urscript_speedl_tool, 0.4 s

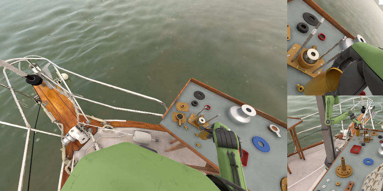R 410 611 132, 10 99 -8, 72 -1 69, 49, tips 15 13 125, 24 77 126, 6 78 125, -10 40 59. Base. Camera 772, 0 83 55, 100 0 0

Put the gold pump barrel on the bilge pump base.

speedl(in_tool([0.100, 0.089, -0.065, 0.01, 0.01, -0.20]), a=5)
rq_move(164)
set_thumb([0.000, 0.000, 0.000])
set_index([0.000, 0.000, 0.000])
set_middle([0.000, 0.000, 0.000])
set_ring([0.000, 0.000, 0.000])
set_base([0.000, 0.000, 0.000])
